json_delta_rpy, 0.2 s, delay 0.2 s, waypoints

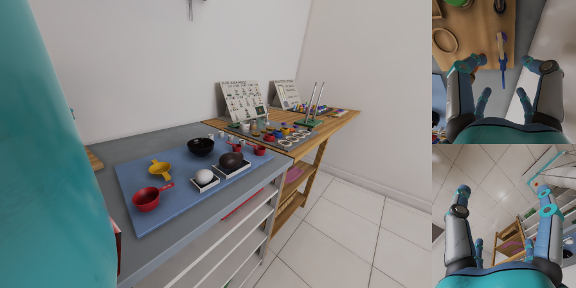R 410 -388 350, 0 0 -100, 1 100 0, 126, tips 0 -73 123, 72 0 123, 0 72 123, -72 0 123. L 20 848 142, -2 1 -100, -81 59 2, 75, tips 0 45 123, 45 0 124, 0 -44 123, -44 0 123. Base. Head 50 25. Camera 136 71 291, 58 69 -42, 76 -64 0

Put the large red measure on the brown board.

{"right": {"position": {"x": 0.7, "y": -0.2, "z": -0.3}, "rotation": {"roll": -0.1, "pitch": -0.2, "yaw": 0.3}, "thumb": {"thumb_x": 0.0, "thumb_y": 0.1, "thumb_z": 0.0}, "middle": {"middle_x": 0.0, "middle_y": -0.1, "middle_z": 0.0}, "ring": {"ring_x": 0.1, "ring_y": 0.0, "ring_z": 0.0}}, "left": {"position": {"x": -0.4, "y": -0.4, "z": 45.4}, "thumb": {"thumb_x": 0.0, "thumb_y": 0.1, "thumb_z": 0.0}, "index": {"index_x": 1.1, "index_y": 0.0, "index_z": -0.4}, "ring": {"ring_x": -0.3, "ring_y": 0.0, "ring_z": -0.3}}, "base": {"forward": 0.1, "left": 0.1, "turn_left": 0.0}}
